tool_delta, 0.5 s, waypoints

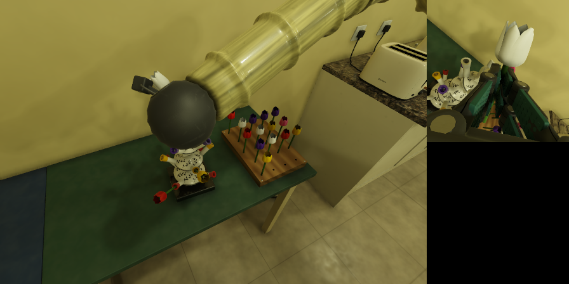R -75 286 405, -17 50 85, 72 -53 45, 5. Base. Camera 706, 2 72 69, 100 -3 0

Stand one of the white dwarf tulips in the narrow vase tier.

R576422555483536503495 B500500500
